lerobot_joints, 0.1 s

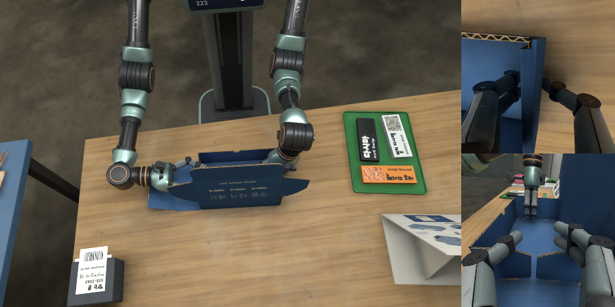R joints 41 10 41 89 -96 -15, 609 -104 86, 1 99 -14, 99 1 11, 44, tips 0 -31 145, 12 30 146, -12 30 147. L joints 36 -11 74 -1 -110 -84, 585 120 22, -1 -14 -99, 0 99 -14, 10, tips 0 11 143, 12 -15 145, -12 -16 145. Torso joints 661. Base. Camera 952 6 922, -44 -3 -90, 5 100 -5
{"right_j1.pos": 40.9, "right_j2.pos": 9.8, "right_j3.pos": 40.9, "right_j4.pos": 88.5, "right_j5.pos": -95.8, "right_j6.pos": -15.2, "right_grip.pos": 35, "right_thumb_x.pos": 0.0, "right_thumb_y.pos": -30.9, "right_thumb_z.pos": 145.3, "right_index_x.pos": 11.5, "right_index_y.pos": 29.5, "right_index_z.pos": 146.4, "right_middle_x.pos": -11.5, "right_middle_y.pos": 30.0, "right_middle_z.pos": 146.7, "left_j1.pos": 36.2, "left_j2.pos": -11.3, "left_j3.pos": 73.7, "left_j4.pos": -1.3, "left_j5.pos": -110.0, "left_j6.pos": -83.8, "left_grip.pos": 8, "left_thumb_x.pos": 0.0, "left_thumb_y.pos": 11.5, "left_thumb_z.pos": 142.5, "left_index_x.pos": 11.5, "left_index_y.pos": -15.5, "left_index_z.pos": 144.8, "left_middle_x.pos": -11.5, "left_middle_y.pos": -15.7, "left_middle_z.pos": 144.9, "t1.pos": 661.2, "forward.pos": 0.0, "left.pos": 0.0, "turn_left.pos": 0.0}

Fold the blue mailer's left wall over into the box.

{"right_j1.pos": 41.5, "right_j2.pos": 9.7, "right_j3.pos": 39.0, "right_j4.pos": 88.3, "right_j5.pos": -95.8, "right_j6.pos": -15.8, "right_grip.pos": 34, "right_thumb_x.pos": 0.0, "right_thumb_y.pos": -30.4, "right_thumb_z.pos": 145.7, "right_index_x.pos": 11.5, "right_index_y.pos": 29.9, "right_index_z.pos": 146.5, "right_middle_x.pos": -11.5, "right_middle_y.pos": 28.2, "right_middle_z.pos": 146.5, "left_j1.pos": 36.2, "left_j2.pos": -12.3, "left_j3.pos": 71.9, "left_j4.pos": -4.8, "left_j5.pos": -108.5, "left_j6.pos": -84.2, "left_grip.pos": 0, "left_thumb_x.pos": 0.0, "left_thumb_y.pos": -4.9, "left_thumb_z.pos": 134.6, "left_index_x.pos": 11.5, "left_index_y.pos": -1.4, "left_index_z.pos": 140.1, "left_middle_x.pos": -11.5, "left_middle_y.pos": -1.6, "left_middle_z.pos": 140.2, "t1.pos": 660.7, "forward.pos": 0.0, "left.pos": 0.0, "turn_left.pos": 0.0}
